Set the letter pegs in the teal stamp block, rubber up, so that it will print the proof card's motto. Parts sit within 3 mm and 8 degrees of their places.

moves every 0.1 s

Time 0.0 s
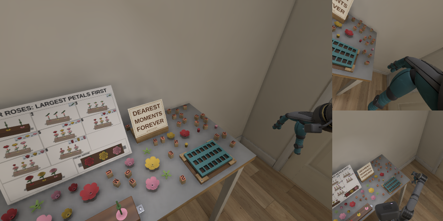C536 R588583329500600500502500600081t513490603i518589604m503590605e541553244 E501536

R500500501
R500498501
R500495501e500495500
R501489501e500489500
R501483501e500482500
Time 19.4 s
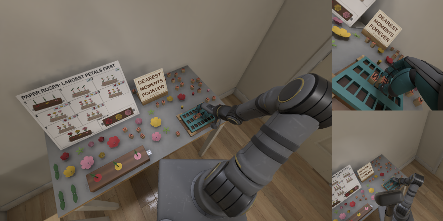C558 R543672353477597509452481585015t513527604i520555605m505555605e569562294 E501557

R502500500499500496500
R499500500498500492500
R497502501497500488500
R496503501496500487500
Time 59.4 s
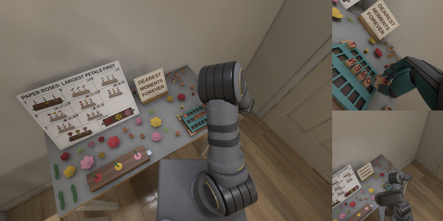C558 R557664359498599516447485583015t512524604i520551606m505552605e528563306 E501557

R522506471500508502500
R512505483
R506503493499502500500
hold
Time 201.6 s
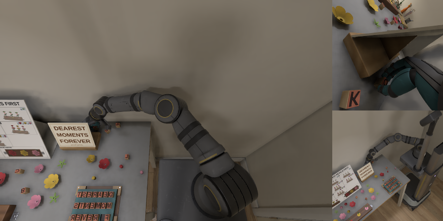C558 R407677339495598520404500473016t513524605i520553605m506553605e503602316 E501557

R500477501500502500500t501514496i499495498
R499476502500505500500t501514496i499494498m499492497
R498472504500509499500
R498466504501512499500
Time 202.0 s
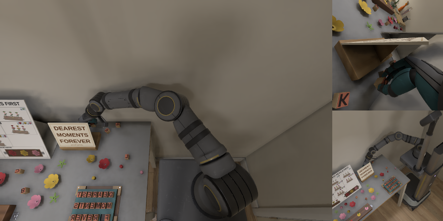C558 R406669339496598520402500479015t513525605i520553605m505553606e503596315 E501557

R498459504500514499500
R499455502500514499500
R500450500500514498500
R501446495500512498500
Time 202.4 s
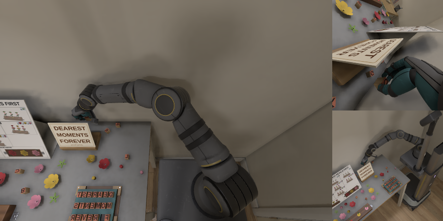C558 R406654340501598521400502496015t513525605i520553605m505553606e503584310 E501557

R505442486e509467486
R510442475499499500500e518467490
R517452461499486501500
R521466449498475501500
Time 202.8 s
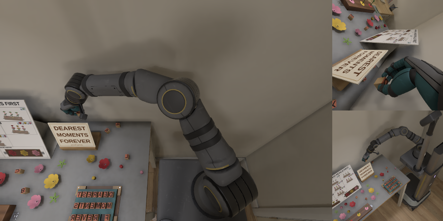C558 R408634332501598520400502497015t513525605i520553605m505552605e508572305 E501557

R524480442497467501500
R525490439495465501500t500513496
R524499438494465499500
R523507437493466498500
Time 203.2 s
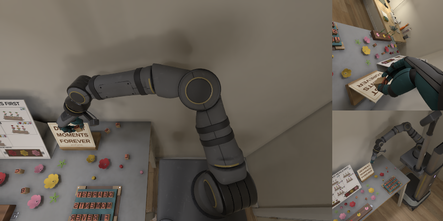C558 R416629311494599515409501458015t513525605i520553605m505552605e519568308 E501557

R521515437493467497500
R521522437493469497500
R522527438493471498500
R522531438494473499500e493523513
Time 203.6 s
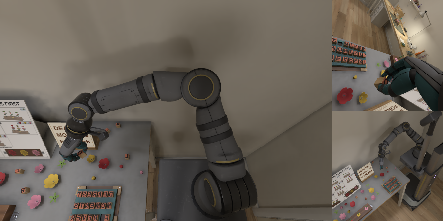C558 R423636288493600505432499427015t513525605i520553605m505553605e519574312 E501557

R523534440495475501500
R522536441495476502500
R522538442495477502500
R521538443494478501500
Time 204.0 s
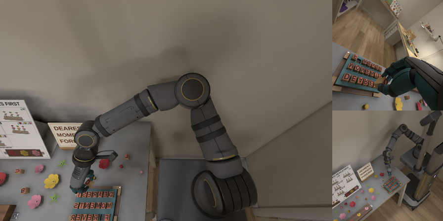C558 R431650266492600497457494410015t513525605i520553605m505553605e515582316 E501557

R518537446495479500500
R516534450495481500500
R512528459497485500500t499513496m500491496
R509521469498490500500
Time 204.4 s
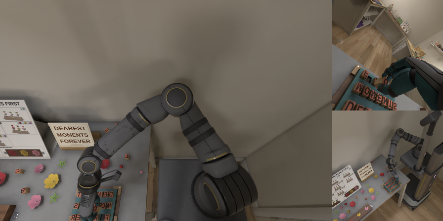C558 R437662248493599490479488403015t513525605i520553605m505552605e506592315 E501557

R505512482499494500500
hold
hold
hold
hold
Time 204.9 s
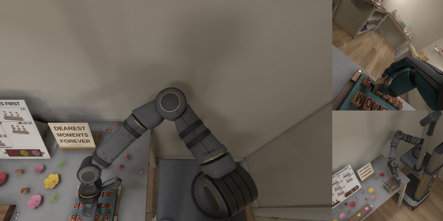C558 R438666243494599489484488402015t512525604i520553605m505552605e503594314 E501557

hold
hold
R500498502
hold
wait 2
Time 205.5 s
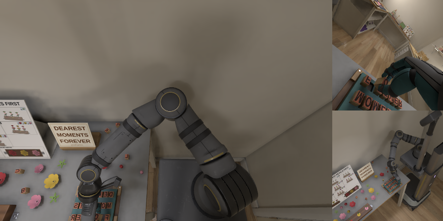C558 R437665244494599489484488402015t512525604i520553605m505552605e503594314 E501557

R502500501498492502500
R503501501496485504500
R503506501496486503500
R502511500
